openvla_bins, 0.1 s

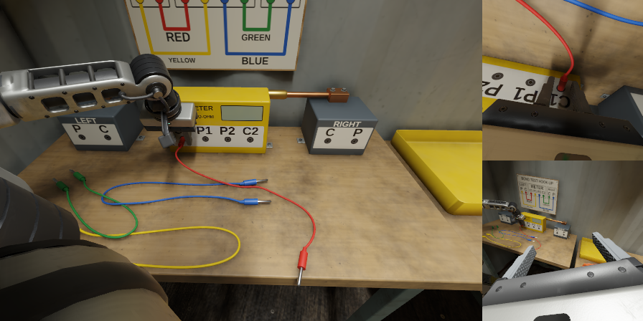R 386 95 -65, -22 -53 82, 90 -43 -4, 110. L -156 -53 579, 0 44 90, -100 -2 2, 32. Base. Head 39 41. Camera 396, 0 -76 -65

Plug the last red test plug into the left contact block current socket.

128 128 128 128 128 128 255 131 126 116 128 128 128 75 128 128 128 128 128
